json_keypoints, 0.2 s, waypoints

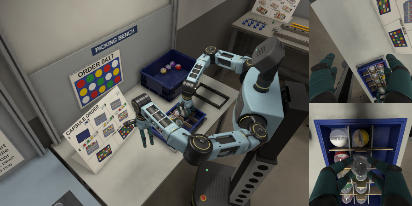R 392 -91 85, 0 0 -100, -90 43 0, 29, tips 19 -23 131, 19 23 130, -19 22 130, -19 -22 131. L 550 255 250, 0 0 -100, 64 -77 0, 112, tips 19 66 131, 19 -66 131, -19 -66 131, -19 66 131. Base. Camera 311 874 1160, 19 -66 -72, -96 -28 0
{"right": {"points": [392.2, -90.9, 204.8, 414.5, -101.8, 84.8, 369.9, -80.6, 84.7], "thumb": [18.8, -22.9, 130.6], "index": [18.6, 22.7, 130.3], "middle": [-18.6, 22.3, 130.3], "ring": [-18.6, -22.4, 130.8]}, "left": {"points": [550.4, 254.7, 369.6, 592.3, 204.1, 249.5, 508.3, 305.5, 249.6], "thumb": [18.5, 65.8, 130.9], "index": [18.6, -66.0, 131.0], "middle": [-18.6, -65.7, 130.9], "ring": [-18.6, 66.2, 131.0]}, "base": [0.0, 0.0, 0.000]}

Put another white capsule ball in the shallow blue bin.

{"right": {"points": [390.2, -95.1, 176.7, 405.8, -102.9, 56.8, 374.6, -88.0, 56.7], "thumb": [18.6, -16.5, 129.1], "index": [18.6, 11.0, 127.0], "middle": [-18.6, 10.7, 127.0], "ring": [-18.6, -10.1, 127.4]}, "left": {"points": [550.5, 254.6, 369.5, 591.6, 203.8, 249.2, 509.2, 306.5, 249.8], "index": [18.6, -66.3, 130.8], "middle": [-18.6, -65.5, 131.2], "ring": [-18.6, 66.4, 131.0]}, "base": [-0.2, -0.3, 0.001]}
